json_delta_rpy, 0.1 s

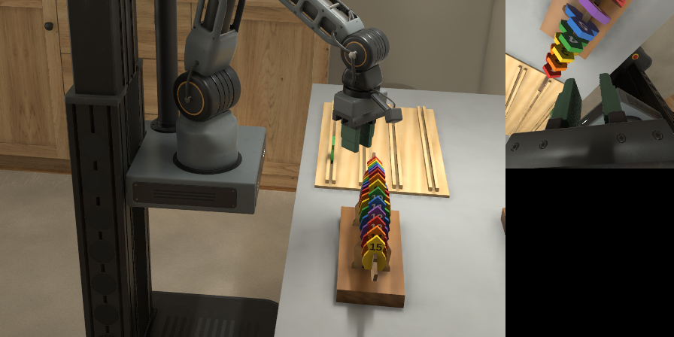R 383 -203 201, 0 0 -100, -70 -72 0, 26. Base. Camera 299 -1675 888, -7 89 -46, 100 9 2

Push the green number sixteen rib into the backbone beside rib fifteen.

{"arm": {"position": {"x": -2.7, "y": 21.5, "z": -7.0}, "rotation": {"roll": 0.1, "pitch": -0.1, "yaw": -3.2}}}
